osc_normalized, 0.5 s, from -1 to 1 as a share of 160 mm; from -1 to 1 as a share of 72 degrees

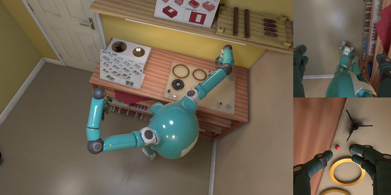R 141 -806 993, -1 0 -100, -83 55 1, 35, tips 0 -27 146, 12 26 146, -12 25 147. L 356 319 1198, 0 0 -100, 47 -88 0, 126, tips 0 75 145, 12 -74 147, -12 -74 147. Base. Camera -171 448 2313, 33 -33 -89, -65 -76 3

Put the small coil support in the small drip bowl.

[0.000, 0.000, 0.000, 0.000, 0.000, 0.000, 0.45, 0.000, 0.000, 0.000, 0.000, 0.000, 0.000, 0.000, 0.000, 0.000, 0.000, 0.000, 0.000, 0.000, 0.000, 0.000, -1.00, 0.000, 0.000, 0.000, 0.000, 0.000, 0.000, 0.000, 0.000, 0.000, -0.179, -0.104, -0.006]
